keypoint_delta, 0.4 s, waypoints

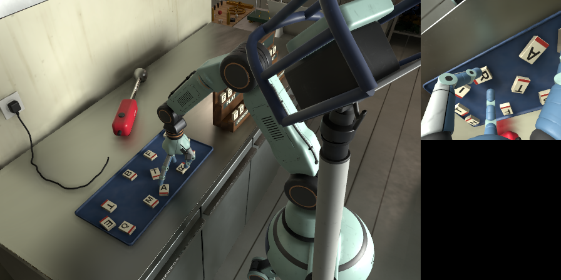R -129 920 901, 0 100 0, -100 0 -3, 100, tips 0 -27 147, 98 57 127, -30 17 147. Base. Camera 971, -1 66 75, 100 1 0

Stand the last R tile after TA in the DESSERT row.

R499531500501499500501500498t500500500i500500500m500500500
